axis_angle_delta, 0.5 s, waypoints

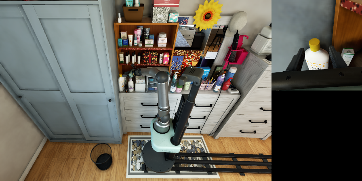R 429 -453 1141, 85 -35 -39, -38 -93 0, 54. Base. Camera 264 768 1961, 3 -76 -65, -100 -3 0

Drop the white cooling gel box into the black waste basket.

position: -3.7 -2.1 0.7; rotation: 0.24 0.60 -0.77 8.8
base: 0.0 0.0 0.0
